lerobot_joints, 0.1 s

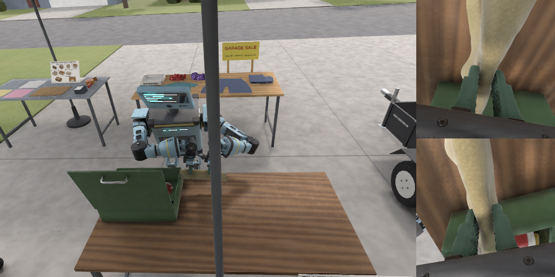R joints 115 -5 -86 93 87 -99 11, 391 99 175, 7 -8 -99, 99 -7 8, 18. L joints 82 54 -46 128 87 -102 -29, 403 218 178, 5 -22 -98, 99 -8 7, 18. Torso joints 425. Base. Camera 1633 227 1265, -83 0 -56, 3 100 -5
{"right_j1.pos": 114.9, "right_j2.pos": -5.0, "right_j3.pos": -86.1, "right_j4.pos": 92.7, "right_j5.pos": 86.8, "right_j6.pos": -98.8, "right_j7.pos": 11.3, "right_grip.pos": 17, "left_j1.pos": 81.7, "left_j2.pos": 53.5, "left_j3.pos": -46.0, "left_j4.pos": 128.0, "left_j5.pos": 86.8, "left_j6.pos": -101.7, "left_j7.pos": -28.6, "left_grip.pos": 16, "t1.pos": 424.6, "forward.pos": 0.0, "left.pos": 0.0, "turn_left.pos": 0.0}

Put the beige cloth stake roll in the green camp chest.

{"right_j1.pos": 117.6, "right_j2.pos": -2.5, "right_j3.pos": -85.8, "right_j4.pos": 93.6, "right_j5.pos": 88.4, "right_j6.pos": -99.2, "right_j7.pos": 9.3, "right_grip.pos": 13, "left_j1.pos": 87.5, "left_j2.pos": 50.8, "left_j3.pos": -49.4, "left_j4.pos": 126.1, "left_j5.pos": 87.4, "left_j6.pos": -101.9, "left_j7.pos": -26.2, "left_grip.pos": 12, "t1.pos": 425.3, "forward.pos": 0.0, "left.pos": 0.0, "turn_left.pos": 0.0}
